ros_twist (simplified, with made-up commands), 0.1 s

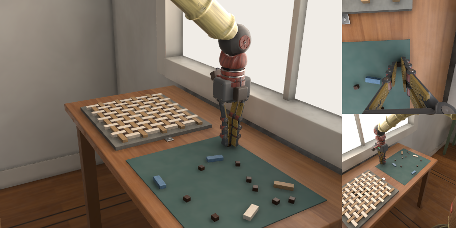R 766 -244 24, 0 0 -100, 94 -33 0, 12. Camera -22 -734 469, 69 62 -38, 67 -74 0

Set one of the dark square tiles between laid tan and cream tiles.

twist: {linear: {x: 0.000, y: 0.005, z: 0.076}, angular: {x: 0.00, y: 0.00, z: 0.00}}
gripper: {position: 0.009}
